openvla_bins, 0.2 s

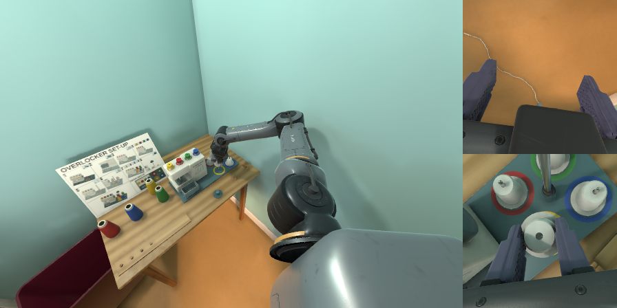R -80 33 952, -12 28 95, 97 -15 17, 35. L -302 610 511, 0 72 69, 7 -69 72, 94. Base. Head -86 44. Camera 804, 0 -72 -69

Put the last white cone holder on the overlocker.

128 130 131 128 128 128 0 128 128 128 128 128 128 255 128 128 128 128 128
